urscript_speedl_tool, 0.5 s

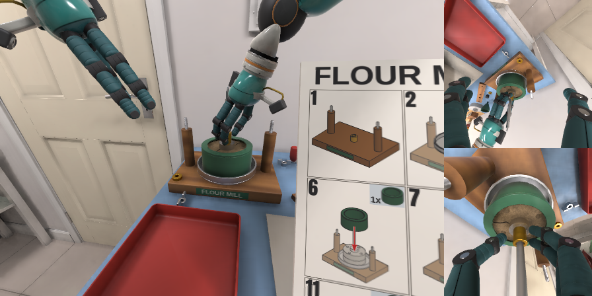R 18 119 353, -32 91 26, -62 1 -78, 37, tips 0 -28 145, 12 26 147, -12 26 146. L -154 28 262, 34 91 25, -59 0 81, 126, tips 0 83 140, 12 -83 142, -12 -83 142. Base. Head -14 24. Camera 1066, 0 41 91, 100 0 0

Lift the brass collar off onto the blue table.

speedl(in_tool([0.000, -0.001, 0.003, 0.00, 0.00, 0.00]), a=5) # right
rq_move(213) # right
set_thumb([0.000, 0.014, 0.000]) # right
set_index([0.000, -0.006, -0.002]) # right
set_middle([0.000, -0.013, 0.000]) # right
speedl(in_tool([0.000, 0.000, 0.000, 0.00, 0.00, 0.00]), a=5) # left
rq_move(0) # left
set_thumb([0.000, 0.000, 0.000]) # left
set_index([0.000, 0.000, 0.000]) # left
set_middle([0.000, 0.000, 0.000]) # left
set_base([0.000, 0.000, 0.000])
set_head([0.00, 0.00])
